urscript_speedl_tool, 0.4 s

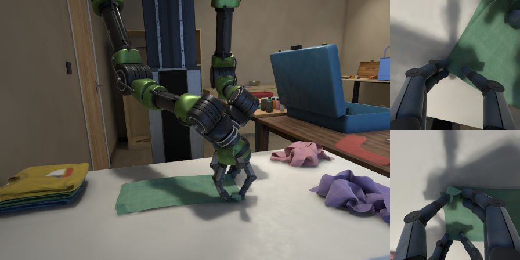R 92 331 617, 0 100 0, -99 0 -15, 26, tips 0 -22 145, 12 21 147, -12 21 147. L 87 330 738, 0 100 0, -86 0 -51, 21, tips 0 20 146, 12 -18 146, -12 -19 146. Base. Camera 1149, -1 24 97, 100 4 0

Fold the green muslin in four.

speedl(in_tool([0.000, 0.000, 0.002, 0.00, 0.00, 0.00]), a=5) # right
rq_move(202) # right
set_thumb([0.000, 0.000, 0.000]) # right
set_index([0.000, 0.000, 0.000]) # right
set_middle([0.000, 0.000, 0.000]) # right
speedl(in_tool([0.000, 0.000, 0.005, 0.00, 0.00, 0.00]), a=5) # left
rq_move(208) # left
set_thumb([0.000, 0.000, 0.000]) # left
set_index([0.000, -0.004, 0.002]) # left
set_middle([0.000, 0.000, 0.000]) # left
set_base([0.000, 0.000, 0.000])
